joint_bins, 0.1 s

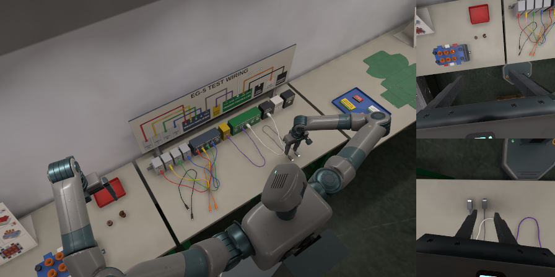R joints 95 82 -117 125 77 -71 -127, 409 -458 73, 1 0 -100, 14 99 0, 48. L joints 0 125 18 91 126 -103 11, 427 550 543, 0 0 -100, 0 -100 0, 128. Torso joints 788. Base. Camera -138 386 1513, 50 -28 -82, -53 -85 -4

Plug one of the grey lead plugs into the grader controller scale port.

127 129 128 128 128 129 125 96 128 128 128 128 128 128 128 255 128 128 128 128
